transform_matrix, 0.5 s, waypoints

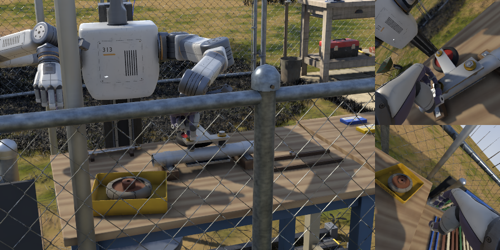R 609 -204 223, 0 0 -100, 100 0 0, 45, tips 15 17 124, 24 76 126, 6 77 125, -10 40 66, -21 39 59. L 587 172 101, 0 -1 -100, 100 10 0, 4, tips 18 -33 106, 18 -59 108, 7 -45 62, -10 -43 56, -22 -41 51. Base. Camera 2090 -86 651, -94 16 -31, 17 98 -2
right matrix: 0.004 1.000 0.000 0.609 1.000 -0.004 -0.001 -0.204 -0.001 0.000 -1.000 0.223; gripper: 0.045; thumb: 0.015 0.017 0.124; index: 0.024 0.076 0.126; middle: 0.006 0.077 0.125; ring: -0.010 0.040 0.066; little: -0.021 0.039 0.059
left matrix: -0.096 0.995 -0.002 0.587 0.995 0.096 -0.015 0.172 -0.014 -0.003 -1.000 0.101; gripper: 0.004; thumb: 0.018 -0.033 0.106; index: 0.018 -0.059 0.108; middle: 0.007 -0.045 0.062; ring: -0.010 -0.043 0.056; little: -0.022 -0.041 0.051
base: 0.000 0.000 0.000

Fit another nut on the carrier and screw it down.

right matrix: 0.004 1.000 0.001 0.609 1.000 -0.004 0.000 -0.205 0.000 0.001 -1.000 0.223; ring: -0.010 0.040 0.065; little: -0.021 0.039 0.058
left matrix: 0.281 0.960 0.000 0.586 0.960 -0.281 -0.002 0.173 -0.002 0.000 -1.000 0.102; gripper: 0.000; thumb: 0.018 -0.038 0.104; index: 0.019 -0.053 0.104; middle: 0.007 -0.044 0.063; ring: -0.010 -0.042 0.056; little: -0.021 -0.041 0.052
